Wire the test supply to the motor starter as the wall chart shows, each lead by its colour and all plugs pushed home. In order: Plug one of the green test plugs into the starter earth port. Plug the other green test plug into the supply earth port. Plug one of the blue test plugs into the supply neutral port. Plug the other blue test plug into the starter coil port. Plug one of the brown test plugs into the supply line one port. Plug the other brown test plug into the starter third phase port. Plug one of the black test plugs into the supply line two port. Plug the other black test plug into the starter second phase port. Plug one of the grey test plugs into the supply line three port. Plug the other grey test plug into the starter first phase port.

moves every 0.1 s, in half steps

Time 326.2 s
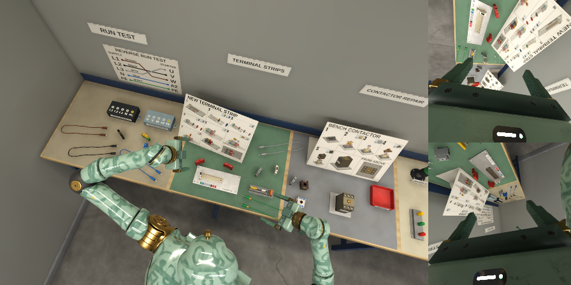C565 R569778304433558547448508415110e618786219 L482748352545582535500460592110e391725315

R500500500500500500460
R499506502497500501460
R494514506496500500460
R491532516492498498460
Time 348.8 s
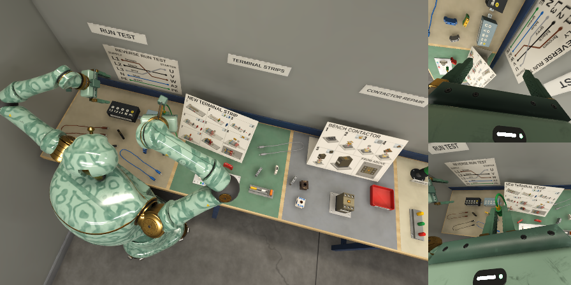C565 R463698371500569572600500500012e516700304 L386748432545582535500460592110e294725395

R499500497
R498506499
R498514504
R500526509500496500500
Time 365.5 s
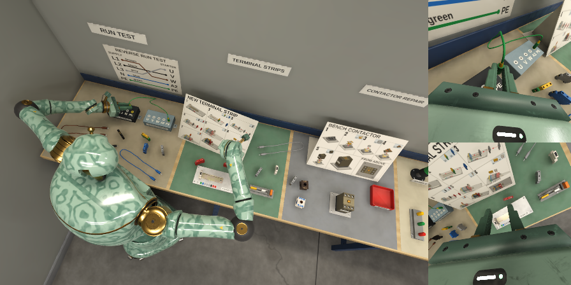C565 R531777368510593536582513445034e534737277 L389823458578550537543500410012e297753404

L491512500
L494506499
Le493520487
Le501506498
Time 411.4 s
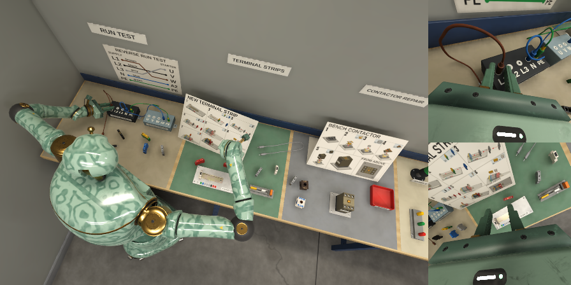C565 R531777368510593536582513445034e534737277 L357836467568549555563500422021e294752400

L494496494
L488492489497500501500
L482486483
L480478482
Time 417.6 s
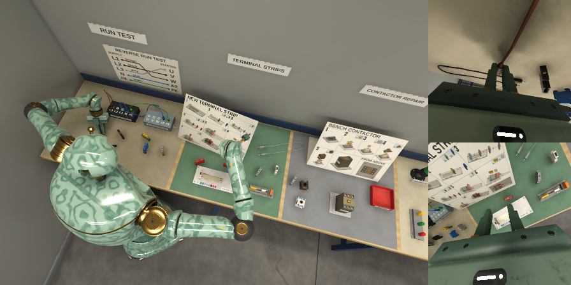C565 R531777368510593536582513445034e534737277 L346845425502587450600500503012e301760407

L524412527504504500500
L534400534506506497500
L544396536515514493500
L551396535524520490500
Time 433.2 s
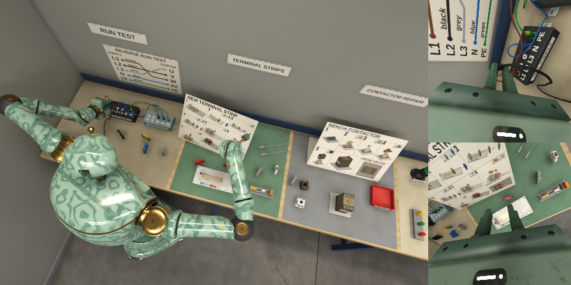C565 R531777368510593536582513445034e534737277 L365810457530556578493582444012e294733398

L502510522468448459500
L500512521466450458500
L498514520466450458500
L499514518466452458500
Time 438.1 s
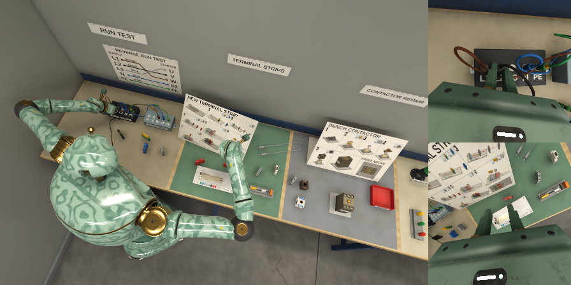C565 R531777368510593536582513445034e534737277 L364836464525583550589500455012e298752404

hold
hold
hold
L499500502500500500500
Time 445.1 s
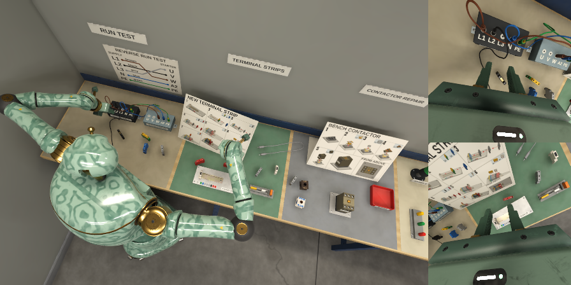C565 R531777368510593536582513445034e534737277 L366812438517595526598487484034e294731398

L528472387444464499500
L527482380440466501500
L524498381440468501500
L520512381437472502500
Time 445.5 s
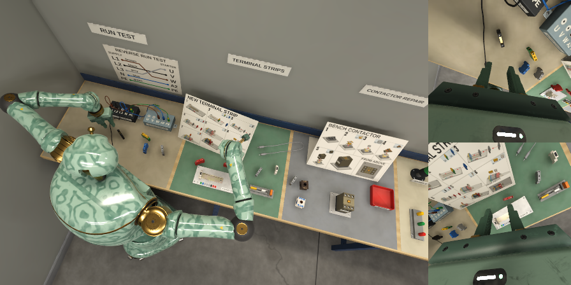C565 R531777368510593536582513445034e534737277 L371809413515598487598487515034e296733401

L512530383437476502500
L505550391438478500500
L495572409443480496500
L485588432451480494500
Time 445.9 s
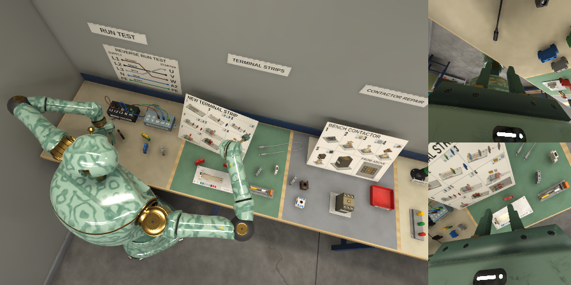C565 R531777368510593536582513445034e534737277 L371822392521584449594497534034e297742403

L480592457464484494500
L480590478478488495500
L486572488489492499500
L494552494497496501500
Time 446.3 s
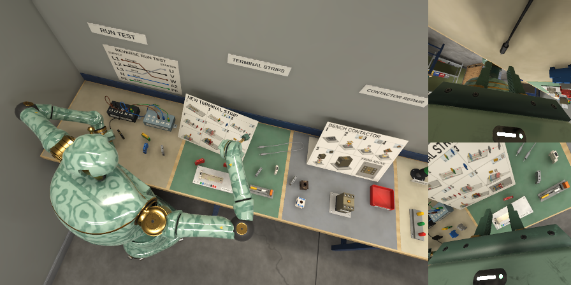C565 R531777368510593536582513445034e534737277 L368838387527574439591500541034e297754403

L498534499500498500500
L500520500
L500510500
hold
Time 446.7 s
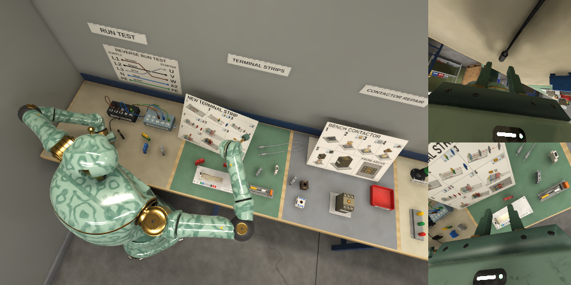C565 R531777368510593536582513445034e534737277 L368844387528574439591500542034e297759403

hold
hold
L500502500500504500500
L501506503501508498500
L503508504501510498500
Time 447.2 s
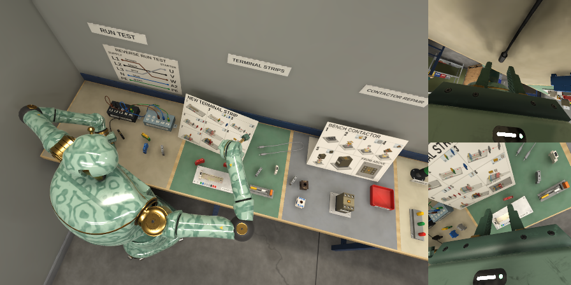C565 R531777368510593536582513445034e534737277 L368845387526574439592500540034e298761403

L503510504500510500500
L504510502500508500500
L500510500
L498510499500502500500
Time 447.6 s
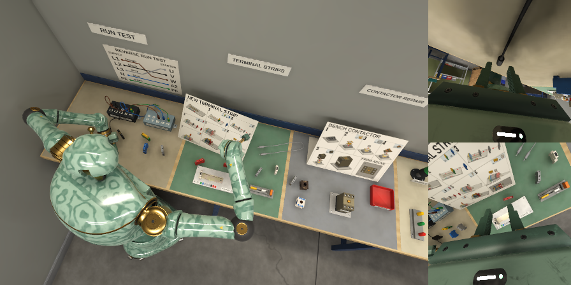C565 R531777368510593536582513445034e534737277 L368847388523574437594500534034e299765403

L498510499
L500510500
L500512500
L500512500
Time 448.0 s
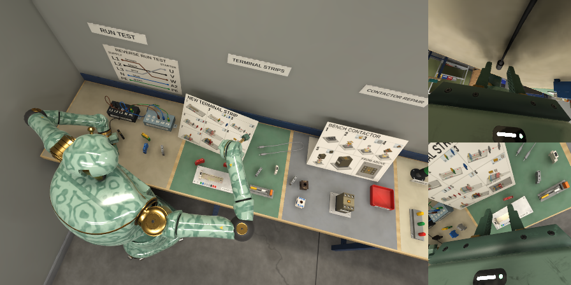C565 R531777368510593536582513445034e534737277 L368849388523574437594500534034e299767402

L499510497
L499510497
L500510500
L500500500
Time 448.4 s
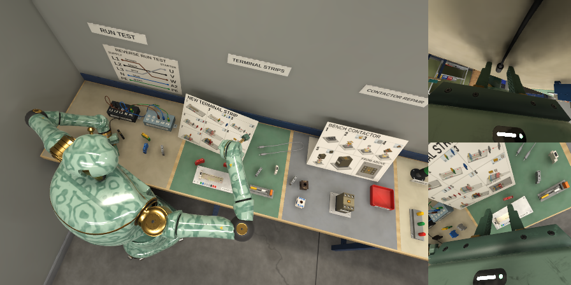C565 R531777368510593536582513445034e534737277 L368851388523574437594499534034e300768402

hold
hold
hold
hold
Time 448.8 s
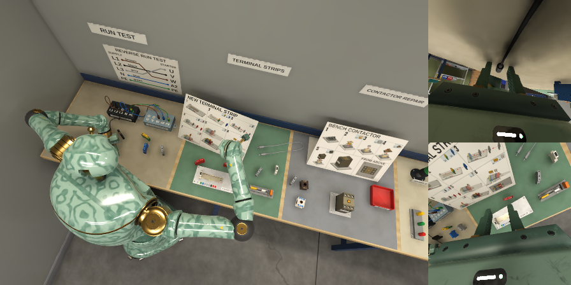C565 R531777368510593536582513445034e534737277 L368851388523574437594500534034e300768402

hold
L500500500500500500466
hold
hold
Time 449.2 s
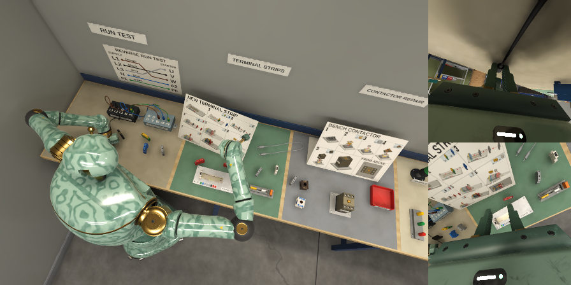C565 R531777368510593536582513445034e534737277 L369851388523574437594499534012e300768402

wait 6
L499500497
hold
hold
hold
L495492509
L491484520
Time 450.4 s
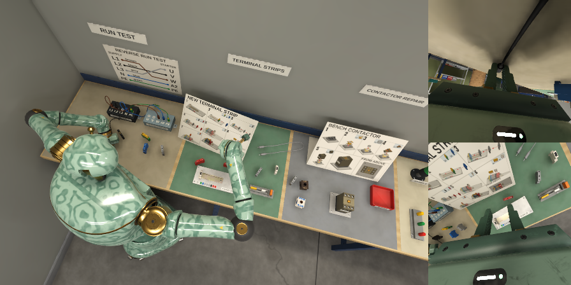C565 R531777368510593536582513445034e534737277 L368850388523574437594500534012e299768402

L488470539
L485458556
L482444575
L479436584501502498500
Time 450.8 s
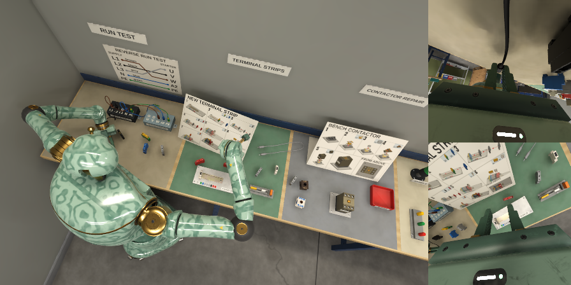C565 R531777368510593536582513445034e534737277 L365841400523574437594500534012e299761404

L483428589506506494500
L489426590508512489500
L499424589514518483500
L512422586520524477500
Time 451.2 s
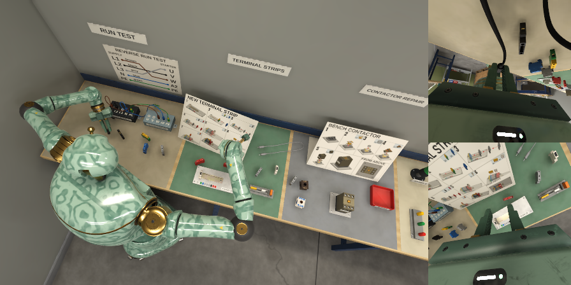C565 R531777368510593536582513445034e534737277 L362825420524577441596489525012e300757406

L523420583526530469500
L534422580532534463500
L544422579537534461500
L552424576541530463500
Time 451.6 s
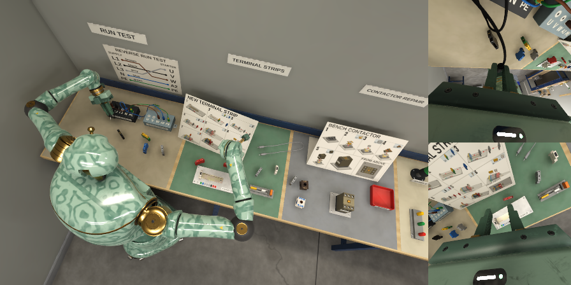C565 R531777368510593536582513445034e534737277 L369808438532582452592462496012e303760409

L558426573545528463500
L565428570547526464500
L570430568551524466500
L575434566556520469500
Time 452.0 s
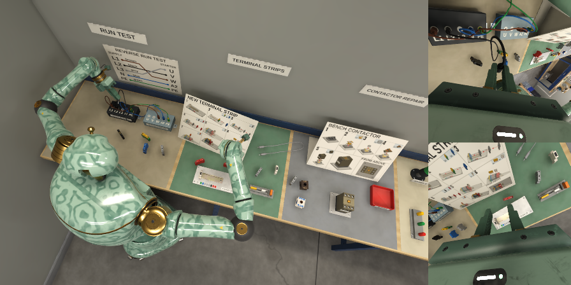C565 R531777368510593536582513445034e534737277 L383792453546585474576447462012e311764414

L579440564559514471500e543540517
L581444560563508473500e545546513
L578452554564502478500e544548508
L571460546565496485500e539548503
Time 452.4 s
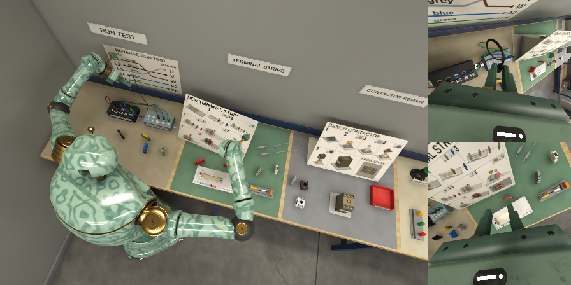C565 R531777368510593536582513445034e534737277 L399779466561579508563458434012e321773418

L555472533562488495500e530544496
L541486518555482503500e521540491
L527508497548476513500e511534488
L521536475539474517500e510536485
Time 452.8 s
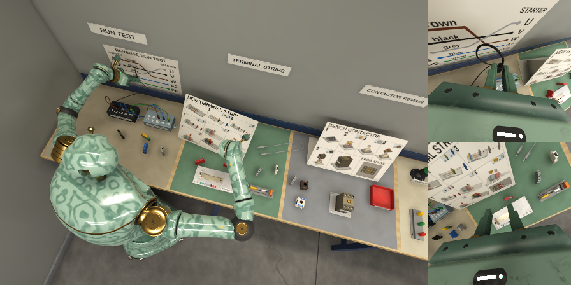C565 R531777368510593536582513445034e534737277 L409777470555569546572488431012e326781417

L535560462523482512500
L552578455508492507500
L551592453
L539600453
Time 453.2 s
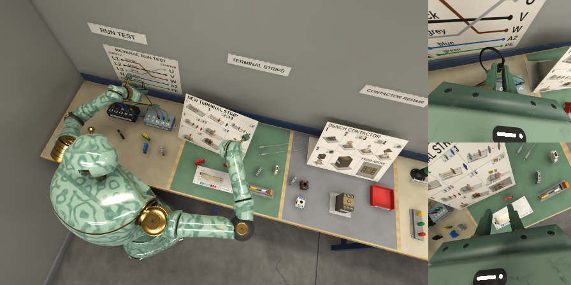C565 R531777368510593536582513445034e534737277 L417790463547567558578500437012e331792412

L524602456
L513598459
L503586465
L499572472
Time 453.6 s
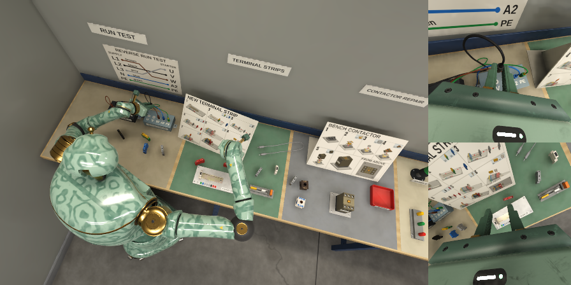C565 R531777368510593536582513445034e534737277 L422814453547567558578500437012e330802403

L495556479
L494542485
L496528491
L498516495
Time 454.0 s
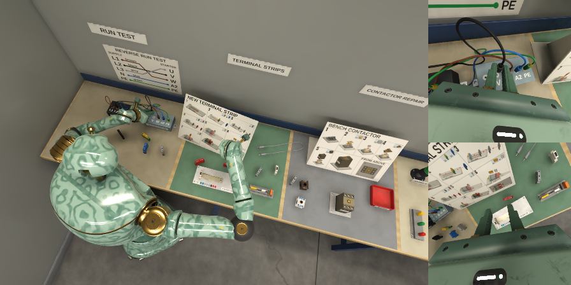C565 R531777368510593536582513445034e534737277 L421823450547567558578500437012e328805398

hold
hold
hold
hold
hold
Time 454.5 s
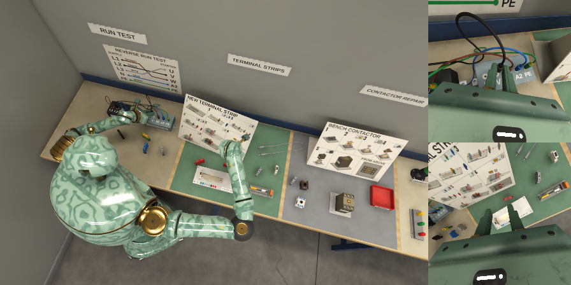C565 R531777368510593536582513445034e534737277 L421825449547567558578500437012e328805397

L500506500
L502514501
L502520501
L500522500
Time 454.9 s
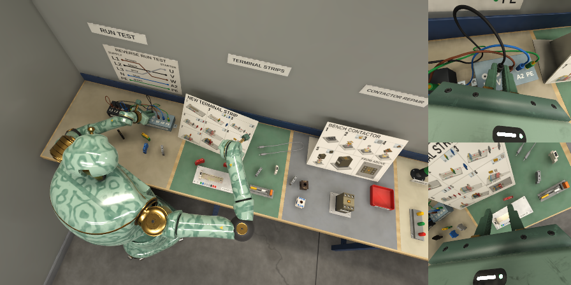C565 R531777368510593536582513445034e534737277 L421828450547567558578500437012e328805396

L500520500
L498518499
L498516499
L500514500
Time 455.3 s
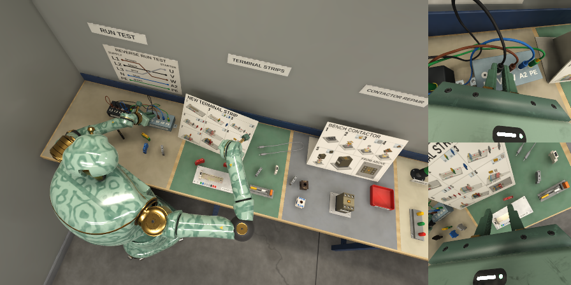C565 R531777368510593536582513445034e534737277 L421832450547567558578500437012e327806395

L500510500
L500508500500500500500
hold
hold
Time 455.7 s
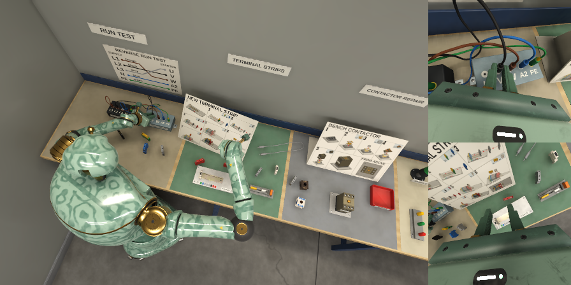C565 R531777368510593536582513445034e534737277 L421832449547567558578500437012e327807395

L501514503
L501524503
L501530503
L501534503
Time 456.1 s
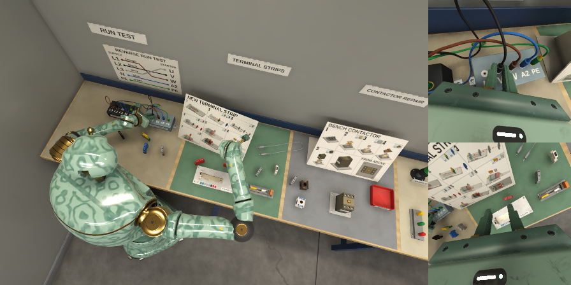C565 R531777367510593537582513445034e534737277 L421835449547565559578500437012e327807394

L501534503
L502526501
L501518503
L501510503
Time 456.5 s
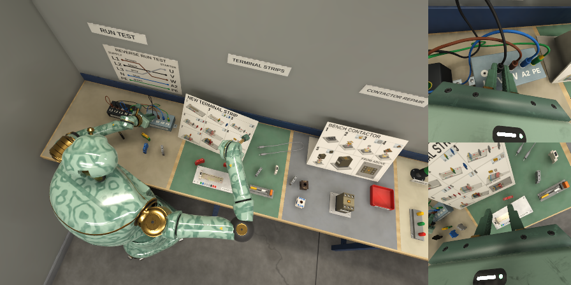C565 R531777367510593536582513445034e534737277 L421835450548565559578500437012e327807393

L502508501
hold
hold
hold
L500500500500500500500
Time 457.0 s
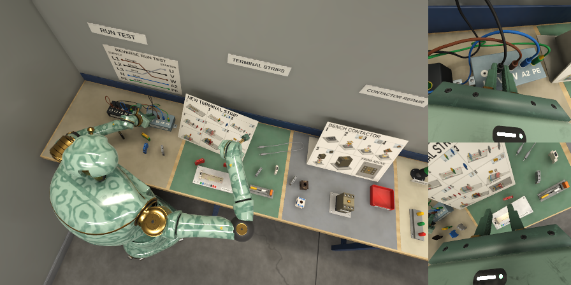C565 R531777367510593536582513445034e534737277 L421835450547566559578500438012e327807393

hold
hold
hold
L502500501500500500510
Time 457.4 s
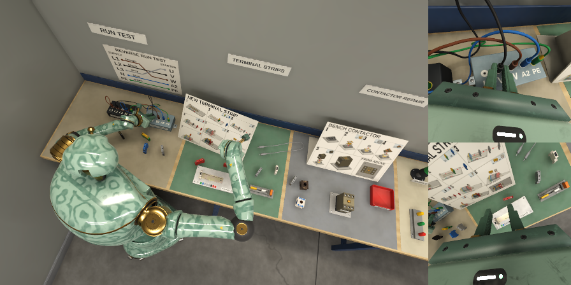C565 R531777368510593536582513445034e534737277 L421835450547566559578500437012e327807393

L502500501500500500509
hold
L496496498499500502500
L494494494
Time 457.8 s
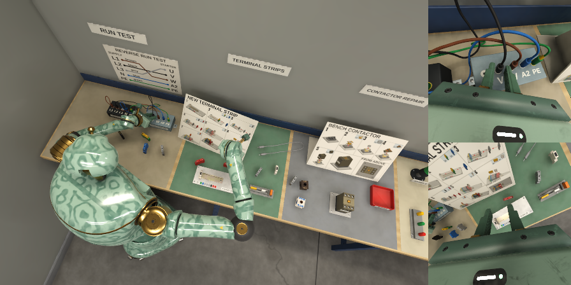C565 R531777368510593536582513445034e534737277 L421835450547566559578500437021e327807393

L491486488
L486478481
L485470482
L489464487499500502500
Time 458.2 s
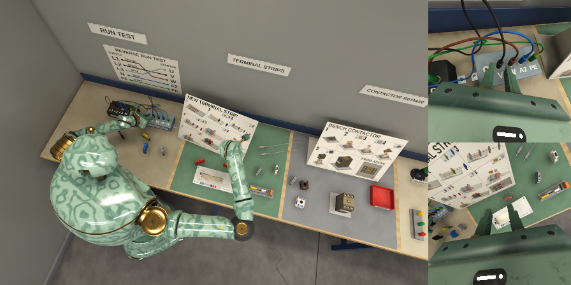C565 R531777368510593536582513445034e534737277 L418831446547566559578500437021e324806393

L485444485494500503500
L476422482488502505513
L464418478484504509500
L456424476479504514500e480442553
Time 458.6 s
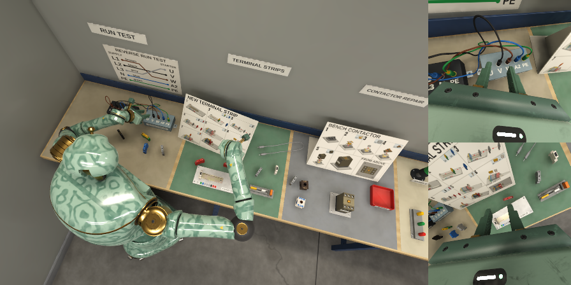C565 R531777368510593536582513445034e534737277 L413816442545572553577498436034e322800398

L449438477473504517500
L444452478470506518500
L449468481470506518500
L458482486470506518500
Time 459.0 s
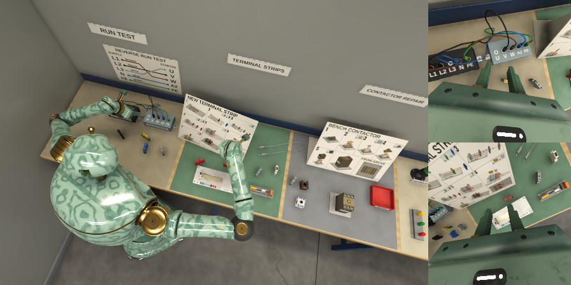C565 R531777368510593536582513445034e534737277 L402805438537586535575495434034e315785408

L471492491474504513500
L484496496484502509500
L492498498491502504500
L496498500496500503500
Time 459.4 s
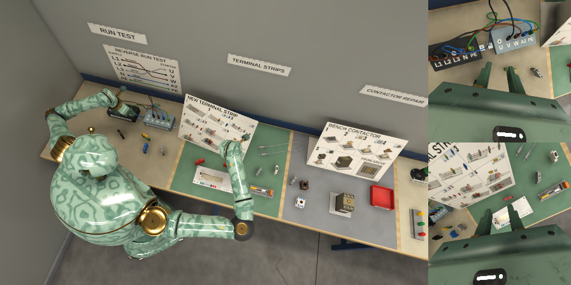C565 R531777368510593536582513445034e534737277 L398804436531592522574491433034e314778411

hold
hold
L501500498
hold
B500499500
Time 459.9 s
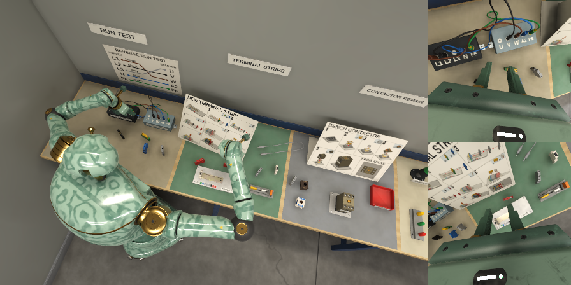C565 R531777368510593536582513445034e534737277 L398804436531593522574491433034e314778411

B501495498
B502488496
B503480493
B504473491
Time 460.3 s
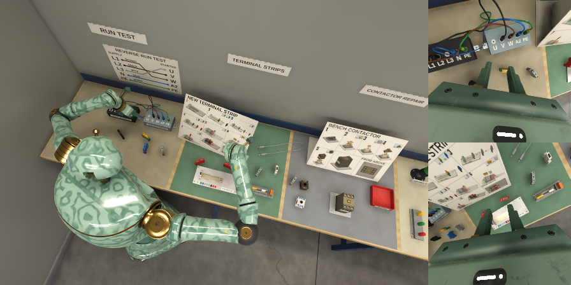C565 R537777363511593536582513444034e538737273 L406804434531593521573491432034e320778410

B504467489
B505461487
B506456485
B507451483
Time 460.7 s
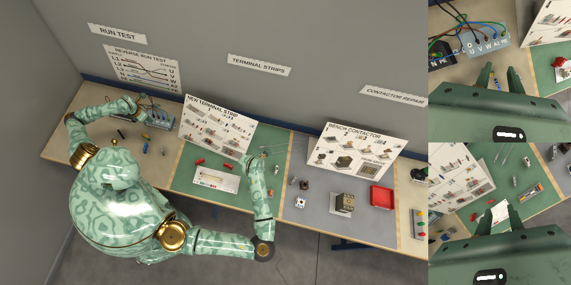C565 R555777349512593536579513440034e551737260 L427804425532593520570491429034e339778405

B507447481
B507443480
B508440480
B508438479
